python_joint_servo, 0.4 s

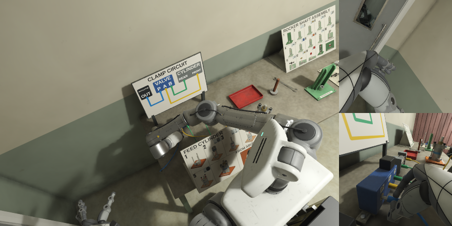R joints 83 -3 -97 50 -121 111 -2, 612 34 858, 47 -25 -85, -16 -97 20, 0, tips 18 39 122, 20 62 123, 7 49 68, -11 47 60. L joints -29 53 70 141 -119 70 -75, 390 496 1231, 89 -32 -32, -34 -94 1, 104, tips 9 10 133, 25 -112 135, 6 -113 135, -11 -113 131. Torso joints 754. Base. Camera 23 256 1990, 54 -20 -82, -57 -81 -17
right.servo_j([1.451, -0.058, -1.692, 0.877, -2.116, 1.930, -0.043])
right.gripper.move(0.000)
right.move_thumb(0.018, 0.039, 0.122)
right.move_index(0.020, 0.062, 0.123)
right.move_middle(0.007, 0.049, 0.068)
right.move_ring(-0.011, 0.047, 0.060)
left.servo_j([-0.499, 0.929, 1.220, 2.468, -2.086, 1.215, -1.316])
left.gripper.move(0.104)
left.move_thumb(0.009, 0.010, 0.133)
left.move_index(0.025, -0.112, 0.135)
left.move_middle(0.006, -0.113, 0.135)
left.move_ring(-0.011, -0.113, 0.131)
torso.move(0.754)
base.move(0.000, 0.000, 0.000)

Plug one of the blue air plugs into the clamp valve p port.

right.servo_j([1.426, -0.051, -1.656, 0.880, -2.169, 1.944, -0.054])
right.move_thumb(0.021, 0.061, 0.112)
right.move_index(0.023, 0.042, 0.111)
left.servo_j([-0.498, 0.930, 1.219, 2.469, -2.087, 1.216, -1.315])
